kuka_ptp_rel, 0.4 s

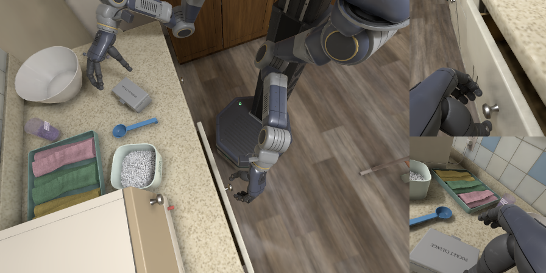R joints 71 34 -44 114 54 -86 1, 470 -299 278, 20 27 -94, 97 6 23, 96, tips 15 -12 123, 21 106 124, 4 106 125, -13 107 122, -28 104 102. L joints 86 -36 -55 114 -11 -56 37, 433 217 79, 43 -45 -78, -44 -86 26, 44, tips 15 -18 124, 21 -76 125, 4 -76 125, -12 -77 122, -27 -79 109. Torso joints 583. Camera 516 264 818, -18 -33 -93, -71 70 -11

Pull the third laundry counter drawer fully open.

R: PTP_REL {A1 0.06, A2 0.01, A3 0.05, A4 -0.08, A5 0.08, A6 0.00, A7 -0.11}
L: PTP_REL {A1 1.36, A2 -0.37, A3 -2.35, A4 -4.89, A5 -2.79, A6 3.92, A7 2.71}
L: GRIP(30.5)
L: SET_thumb({thumb_x 0.0, thumb_y -5.4, thumb_z -0.3})
L: SET_index({index_x 0.0, index_y 4.9, index_z 0.0})
L: SET_middle({middle_x 0.0, middle_y 4.4, middle_z -0.3})
L: SET_ring({ring_x 0.0, ring_y 8.1, ring_z 0.1})
L: SET_little({little_x -0.1, little_y 8.2, little_z 0.0})
